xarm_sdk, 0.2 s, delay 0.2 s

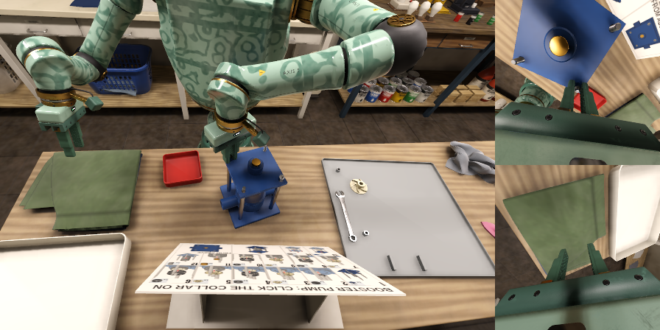R 445 -315 172, 34 -2 -94, 91 25 33, 38. L 407 88 189, -1 0 -100, 70 -71 -1, 12. Base. Camera 770 148 660, -59 -2 -81, -14 99 8
right.set_servo_cartesian([445.3, -315.1, 171.8, 160.9, 6.1, 103.0])
right.set_gripper_position(294)
left.set_servo_cartesian([406.9, 88.2, 189.4, -179.7, 0.1, 44.7])
left.set_gripper_position(93)
base.move(0.0, 0.0, 0.0)

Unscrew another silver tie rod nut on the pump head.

right.set_servo_cartesian([445.3, -315.4, 171.7, 160.9, 6.0, 103.0])
left.set_servo_cartesian([407.4, 87.2, 190.0, -179.6, 0.0, 95.7])
left.set_gripper_position(0)
